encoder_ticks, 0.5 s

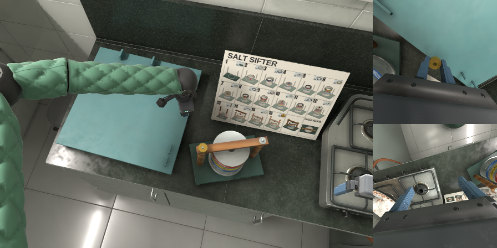R joints 102 82 -102 131 -89 89 -131, 548 -423 304, 0 0 -100, 0 100 0, 110. L joints 91 34 -114 98 87 -67 1, 780 119 93, 0 0 -100, 90 44 0, 27. Torso joints 803. Camera 333 3 1088, 37 9 -93, 24 -97 0
3209,2980,885,3539,1032,3055,558,110,3082,2436,753,3162,3037,1291,2055,27,803

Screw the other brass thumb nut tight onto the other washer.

3223,2979,870,3539,1033,3054,558,110,3130,2370,783,3200,3076,1243,2369,0,803
